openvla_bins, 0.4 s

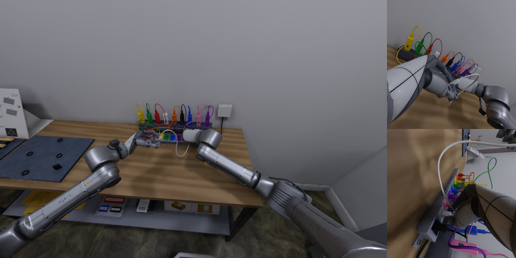R -18 42 832, 5 -5 100, -100 -7 4, 3, tips 16 37 134, 17 63 136, 7 49 68, -11 47 60. L -149 53 632, 93 15 34, 16 66 -73, 0, tips 18 -41 122, 19 -63 123, 7 -48 68, -11 -47 60. Base. Head 4 42. Camera 644, 0 -74 -67

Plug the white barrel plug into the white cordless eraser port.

128 125 126 128 128 128 0 128 128 128 128 128 128 128 128 128 128 128 128 128 128 128 128 128 128 0 128 128 128 128 128 128 128 128 128 128 128 128 128 128 128 128 128
